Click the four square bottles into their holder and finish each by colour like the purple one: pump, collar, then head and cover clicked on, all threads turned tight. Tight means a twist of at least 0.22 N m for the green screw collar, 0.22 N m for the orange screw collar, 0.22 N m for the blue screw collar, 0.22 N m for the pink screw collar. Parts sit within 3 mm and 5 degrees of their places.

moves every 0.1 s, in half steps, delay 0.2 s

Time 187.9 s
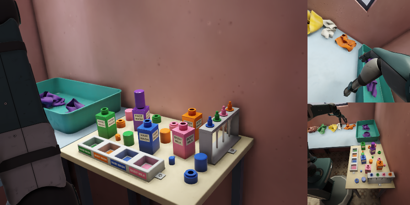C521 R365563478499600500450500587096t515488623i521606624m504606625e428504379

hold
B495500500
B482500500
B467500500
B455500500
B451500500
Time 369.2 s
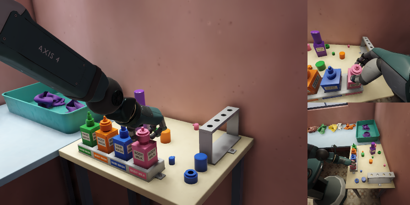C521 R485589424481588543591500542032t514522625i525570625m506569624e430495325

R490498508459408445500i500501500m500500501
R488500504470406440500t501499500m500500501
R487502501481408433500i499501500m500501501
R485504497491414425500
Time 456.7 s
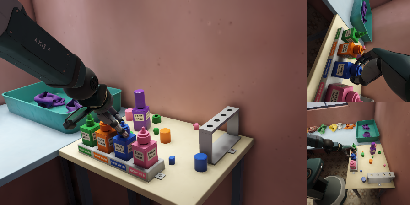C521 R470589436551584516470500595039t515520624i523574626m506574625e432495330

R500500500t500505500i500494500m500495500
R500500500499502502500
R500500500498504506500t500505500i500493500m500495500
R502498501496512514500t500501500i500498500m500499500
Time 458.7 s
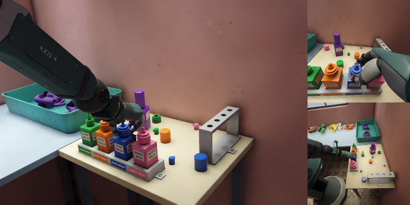C521 R471589435473584547587500549030t515523624i524568625m507568624e432495329

R496498509469462475500t499497500i500503500m500503500
R494496513452432457500t499497500i500504500m500504500
R492496512453416448500
R490496508463410443500i500503500
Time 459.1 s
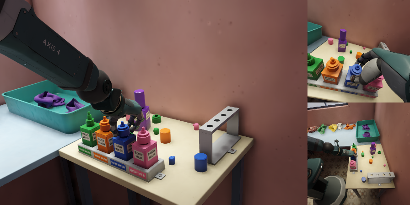C521 R471590436478594527575499566035t515521625i524570626m507571624e433495331

R488498504474406438500
R487500501486408434500
R485502497499412428500t501500500m500501501
R487504494506422428500i499500500
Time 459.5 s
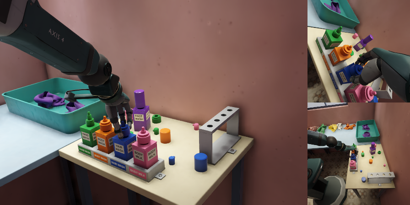C521 R471589436510600498524499597039t514519625i524573626m507573625e434496335

R492504495506452454500
R497502498504484483500
hold
hold
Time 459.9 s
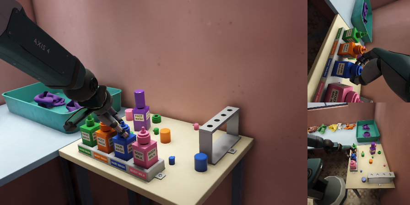C521 R470589436552584517469500595039t515519625i524574626m507574625e432495330

R500500500498502503500t500506500i500494500m500495500
R502500501497504505500
R503498502496512514500t500506500i500494500m500495500
R504498505494526527500t500500499i500499500
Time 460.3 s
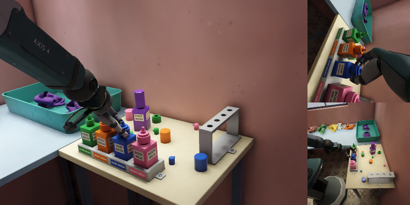C521 R470589436551584516470500595034t515522625i524571626m507572626e432495330

R508498505496550547500t500507498i500496499m500498499
R511496505499570561500t501512497i500494498m499496498
R512496500505582563500t502516497i499493498m499494498
R511498498513586561500t502513498i499495499m500495499
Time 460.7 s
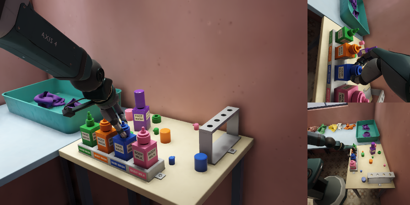C521 R470589436529596502498499600031t514523624i524569626m507570625e433495333

R510500495525586557500t502510498i499496499m500496499
R510502492535586553500
R506504487547582552500t503511498i499495499m500495499
R503506488553572546500t503512497m500494498
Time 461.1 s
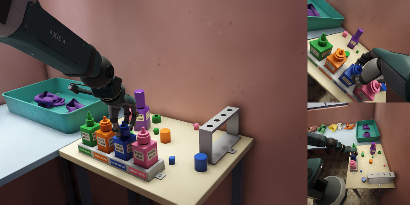C521 R470589436490599507552499585030t514524624i524568625m506570625e434495334

R504504491536542528500t503514497i499494498
R502502497512514510500
hold
R500500500500500500500
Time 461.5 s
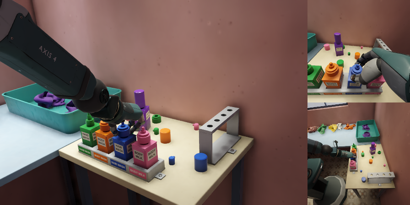C521 R471590435473584548587500549029t515524624i524568625m506570624e432495329

hold
hold
hold
R499500502497496498500t501509498i499496499m500496499
R498498503488488492500t500502500i500499500m500499500
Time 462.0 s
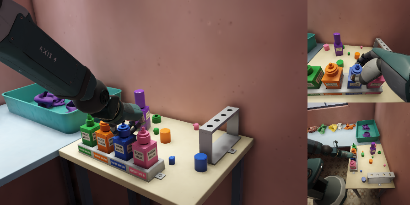C521 R471590435473584547587500549029t515524624i524568625m506570624e432495329

R496496509469462475500t500498500i500502500m500501500
R496496514452434457500t500497500i500504500m500504500
R494496513453416448500
R490496508463410443500
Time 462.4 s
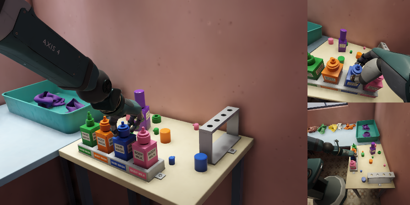C521 R471590436478594527575499566033t516522625i524570625m506571624e433495331

R486498503475408439500t500498500i500501500m500499500
R486502500486408434500t500499500i500501500m500499501
R486504496497410427500m500500501
R487504494506420428500
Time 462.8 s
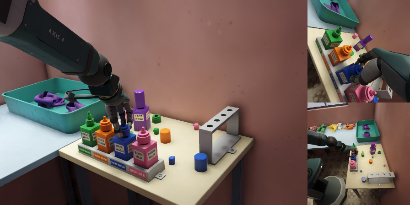C521 R471589436509600499525499597037t515521624i524573625m506573624e434496335

R491502496506452454500
R496500500504484483500
R499500502
R500500500m500501500
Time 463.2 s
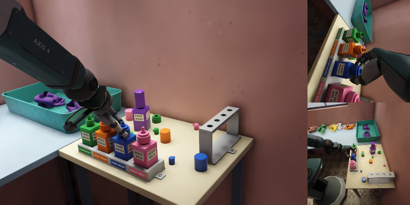C521 R470589436552584516469500595038t515520624i524573625m506573625e432495330

Rt500506500i500495500m500495500
R500500500499502502500m500495500
R500500500498504506500i500495500m500495500
R503498502496514514500i500499500m500499500
R505498503494526527500t500508498i500498499m500498499
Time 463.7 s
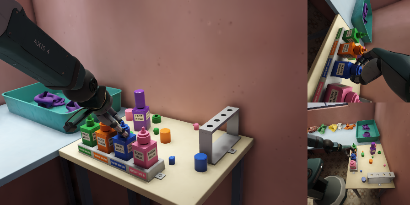C521 R470589436552584517470500595033t515523625i524570625m506570625e432495330

R509498504494548546500t501513497i499495499m500496498
R511496505497570560500t502514497m500494498
R512498503506582564500i499493498m500493498
R511500498515586562500t502513497
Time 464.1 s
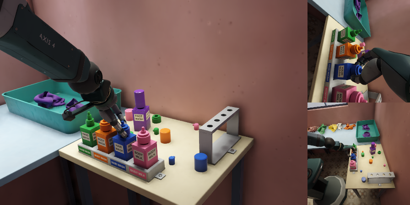C521 R470589436535594504491499600031t514524624i524570625m507570625e433495333

R509500494524588558500
R508502491535586553500
R507504490547582549500
R505506489553572546500
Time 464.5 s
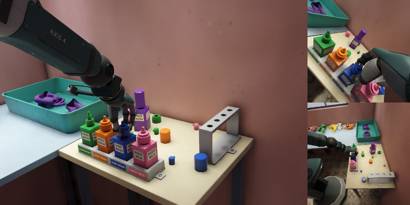C521 R470589436495600503545500589030t514524624i524569625m507569624e434495334

R504504491536544528500
R500502496t504514497i499494499
hold
R498500499500500500500
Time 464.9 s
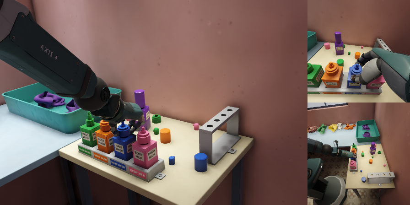C521 R471590435473584546587501550030t514524624i524569625m507569624e432495329

Rt503511498i499495499m499496500
R499500502497496498500t501504500i500498500m500499500
R498500503488488492500t500499500i500501500m500501500
R496498509469462475500t500497500i500503500m500503500
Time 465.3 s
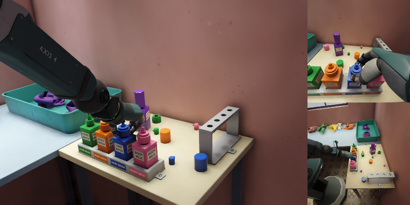C521 R471590435473584547587500549030t514524624i524570625m507569624e432495329

R496496514452432457500t500497500i500503500m500503500
R494496513451416447500
R490496508463410443500t500498500
R486498503475406439500
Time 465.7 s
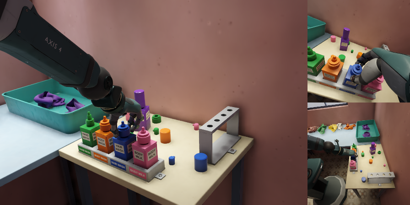C521 R471590436478594527575499566035t515522625i524572626m507572625e433495332

R486500500486408434500
R487504499497412427500m500501501
R487504494506422428500t501500500i500501500
R492502495506452454500
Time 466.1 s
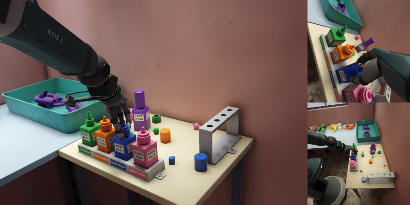C521 R471590436516599498516499599038t514520625i524573626m507573625e433495334

R497500498504484483500
hold
hold
R500500500498502503500t500506500i500494500m500494500
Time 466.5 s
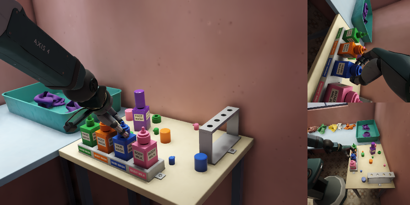C521 R470590436552584516469500595039t515520625i524574626m507574626e432495330

R502500501497504505500
R502500501496512514500t500506500i500494500m500494500
R503498502494526527500t500503499i500498499m500499499
R508498505494548546500t501508498i499496499m500497498
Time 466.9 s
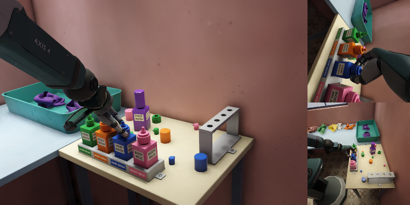C521 R470590436551585515471500596033t515523625i524570626m507570626e432495331

R511498505499570561500t502513497i499494499m500495498
R512498503506582564500t502514497i499493499m500494499
R511498498515586562500t503514497i499493498m499494499
R510500495525588557500i499493498
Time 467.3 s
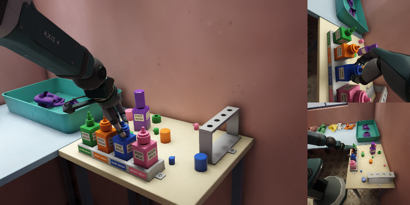C521 R470590436523597499505499600030t514524624i524569626m507569625e433495334

R508502491535586553500
R507504490547582552500
R505506489553572546500
R504504491536542528500
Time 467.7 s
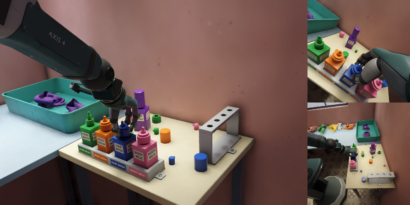C521 R471590436482597516565500576029t514524624i524569626m506568625e433495333

hold
R500500500502502501500
hold
R497500501t502511498i499494499m500496499
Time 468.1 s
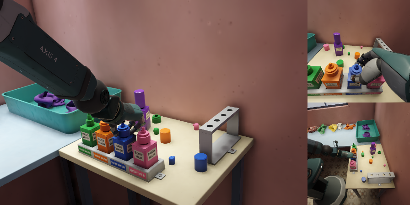C521 R471590435473584547587500549030t514524624i524569626m506568625e432495329

R499500502497496498500t501504500i500498500m500499500
R498500503490488493500t500499500i500501500m500501500
R495498508469462475500t500497500i500503500m500503500
R494496513452432457500t500496499i500504499m500504500
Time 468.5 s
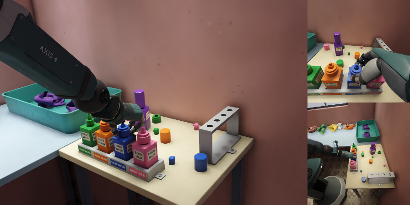C521 R471590435473585546587500550030t514523625i524569626m506569625e432495329

R494496513453416448500t500497500i500503500
R490496508463410443500i500502500
R488498504474406438500
R487500501486408434500
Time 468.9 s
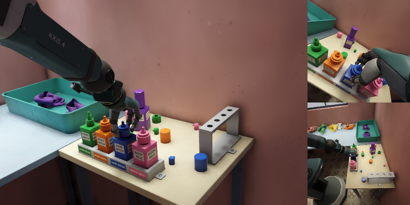C521 R471590436484598515564499577037t514520624i524573625m506572625e434495334

R485504497499412428500t501501500m501501501
R485504493506422428500
R492502495506452454500
hold
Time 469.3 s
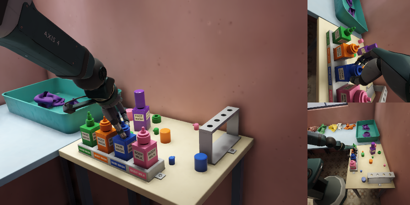C521 R470590436536593505490498600039t515519625i524574626m506573625e433495333

R499500502501498498500
R500500500500500500500
R500500500
Rt500506500i499494500m500494500
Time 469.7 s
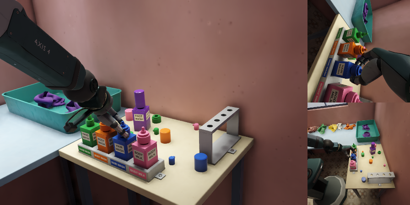C521 R470590436552584517469500595039t515520625i524574626m507574626e432495330

hold
R500500500499502502500t500505500i500494500m500494500
R500500500498506506500t500502499i500498499m500498499
R502498501498510511500t500507498i500497499m500497498
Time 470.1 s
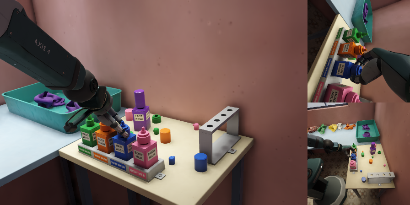C521 R470590436552584517469500595034t515522625i524571626m507571626e432495331

R503498502494520520500t501511498i499496499m500496498
R505498503494532532500t501511498
R507498504496548543500
R509496504499560549500
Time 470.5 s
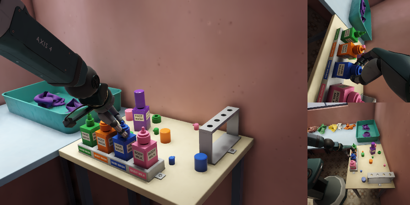C521 R470590436545589510478500597031t515523624i524569625m507569625e432495332

R511498502504568553500
R510500499511572550500
R510500495517572547500
R509502494526572545500
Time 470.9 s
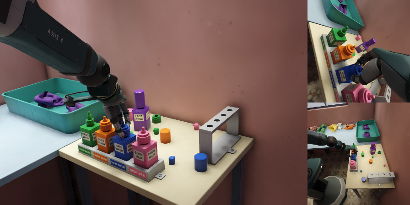C521 R470590436512599498520500598030t514523624i524569626m507569625e434496335

R505504492532570542500
R507504490534564539500
R504502493524540525500t506509499m499494499
R502502497
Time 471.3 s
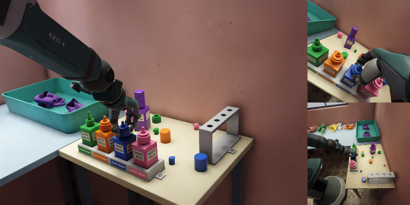C521 R470590436481596518568499574030t512524624i524568626m507570625e433495333

hold
Rt508508498i499495498
Rt506506499i499496499m500495499
R503500499497496498500t502502500i500499500m500498500
R502500501491488492500t499499500i500501500m500501500
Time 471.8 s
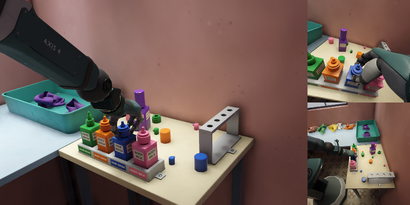C521 R470590436475591532579500561030t511525624i524569626m506570626e433495331

R500500504480466480500t499497500i500503500m500503500
R497498508468444465500t500496500i500504500m500505500
R495498508468432458500
R491498506474428455500t502498500i500502500m500501500
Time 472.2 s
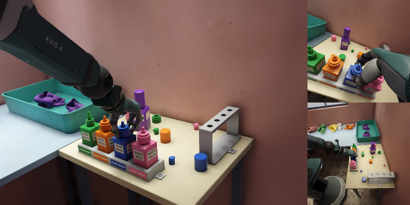C521 R471590436477594526574500567033t511523624i524570626m506571626e433495332

R491498503481428452500t503499500
R490500501488428449500m500499499
R489502498497428446500t502500500
R489502495501436446500
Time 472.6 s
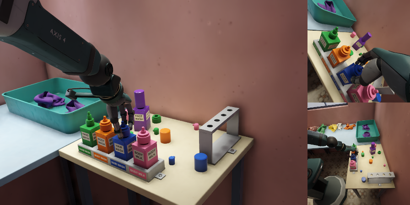C521 R471590436504600499532500595040t512520624i524574626m506575626e434496336

R492502497503462466500
R497500501500486488500
hold
Ri500499500
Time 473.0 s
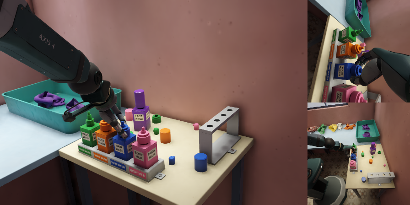C521 R470590436542590508481500598040t514520624i524574626m506574625e432495332

Rt501504500i500494500m500495500
hold
R500500500501502503500t500504500i500494500
R500500500501504503500t500499500i500499499m500495500
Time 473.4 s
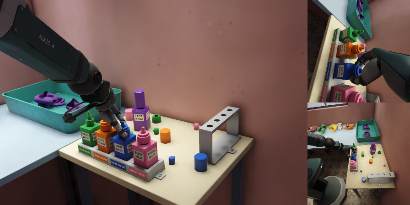C521 R470590436543590508480500598035t515521624i524571626m506572625e432495332

R500500500500506504500
R502500501498512511500t501502500i499497500m500501500
R504500500498520518500t501508499i499495500m500500499
R506500502498538532500
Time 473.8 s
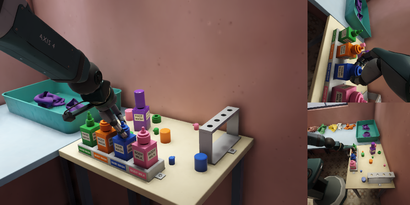C521 R470590436541591507483500599033t515520624i524569625m506568625e432495332

R508500503500550540500m500498499
R506500502500536529500
Rt502506499m500497499
Rt503507499m500496499
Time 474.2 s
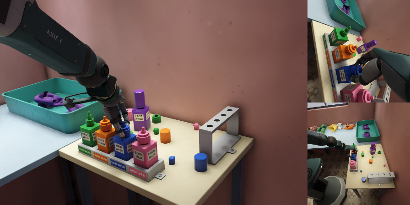C521 R470590436518598498512500599031t513523624i524567626m507570625e434496335

R503500499500500500500t503508499i499496499
hold
Rt504508499
hold
hold
R504500498
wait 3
Rt505518496i499491498m499491498
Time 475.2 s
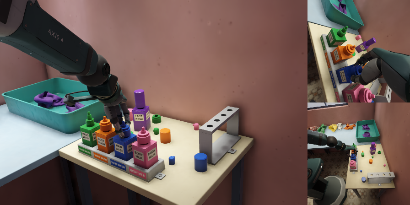C521 R470590436516599497515500599030t514523624i524567625m507570625e434496335

R503502499500502500500t506532489i498484495m499484495
R504500498501508506500t507541482i497479492m499479492
R504500498502516511500
R506500499504528519500t508541482i496478492m499478491
R508500498505538525500
R508500498510540525500
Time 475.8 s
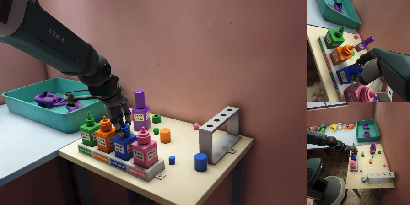C521 R470590436510599498523500597027t512525624i525565625m507569625e434496335

R507500497513540525500t512542481
R508500495510532521500
R508502495506522513500t516542481m497477491
R505502496503512507500
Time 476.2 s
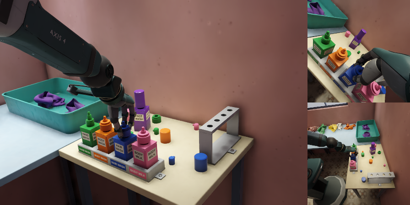C521 R470590436492600505550500587026t507525623i524564625m508569625e434496335

Rt519542481
hold
hold
R504500500498494496500t520536485i497482493m499481493
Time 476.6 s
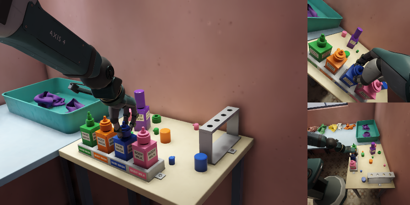C521 R470590436488599508555500584026t507526623i524564625m507569625e434495334

R503500499495484490500t521529490i497486495m499484495
R503500499491480487500t518522493i497489496m499488496
R503500499493482488500t514517496i497491497m499490498
R503500499497490493500t511514497i497491497m499492498
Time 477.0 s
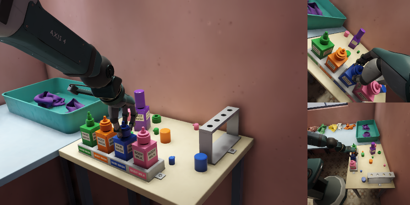C521 R470590436492600505549500587027t510525624i525564626m507569625e434496335

R504500498t509512497i498492497m499493498
Rt508511498i498493498m500494498
Rt507510498i498494498
Rm500495499
Rt506509499i499495499
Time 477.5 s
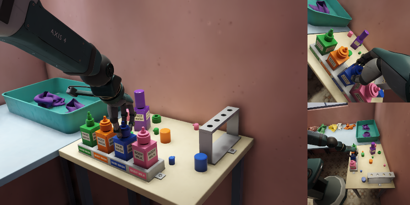C521 R470590436498600501541500591029t513523624i524566625m506569625e434496336

hold
R505500496
Rt506508499
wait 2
Rt503504499i499498499m500497499
Rt500501500i500501500m500500501
Rt500498500i500502500m500502500
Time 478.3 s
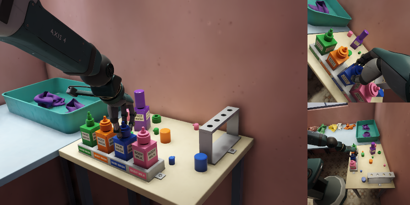C521 R470590436497600501541500591029t513523624i524566626m506569625e434496335

Rt500496500i500504500m500504500
Rt501490500i500513500m500511499
R503500499500500500500t502491500i499515500
Rt502495500i499509500m500506500
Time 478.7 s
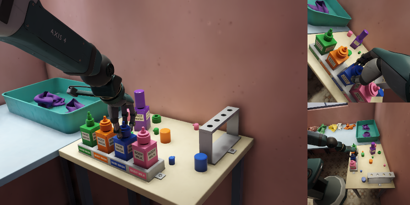C521 R471590436497600501541500591034t513521624i525568626m506571626e434496335

hold
Ri500499500
Rm501500500
R499484502
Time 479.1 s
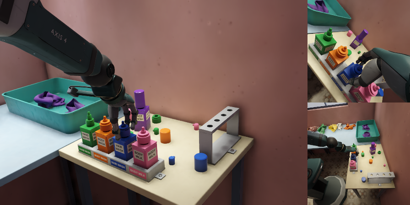C521 R471590436497600501541500591053t515513624i524581626m506581625e434496335

R501458503
R501434506
R502420511
R505418525500498500500
